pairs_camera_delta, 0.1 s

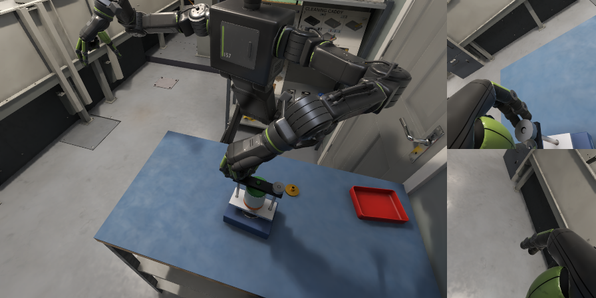R -445 -331 786, -2 67 74, -84 39 -37, 96, tips 15 -12 123, 24 105 124, 6 106 125, -10 40 66, -21 39 60. L 44 59 541, -2 67 74, 100 5 -3, 22, tips 15 -29 124, 24 -66 125, 6 -66 125, -10 -41 60, -21 -39 54. Base. Camera 639, 2 -67 -74

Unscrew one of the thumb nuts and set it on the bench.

R: position x=+0 y=+0 z=+0 thumb thumb_x=+0 thumb_y=+0 thumb_z=+0 index index_x=-1 index_y=+0 index_z=+0 ring ring_x=+0 ring_y=+0 ring_z=+0 little little_x=+0 little_y=-1 little_z=+1 | L: position x=+0 y=+0 z=+0 rotation rx=+0.6 ry=-14.8 rz=-16.3 grip=-14 thumb thumb_x=+1 thumb_y=-6 thumb_z=-1 index index_x=-1 index_y=+4 index_z=-1 middle middle_x=+1 middle_y=+3 middle_z=-1 ring ring_x=+0 ring_y=-1 ring_z=-3 little little_x=+0 little_y=-1 little_z=-2 | base forward=+0 left=+0 turn_left=+0.0
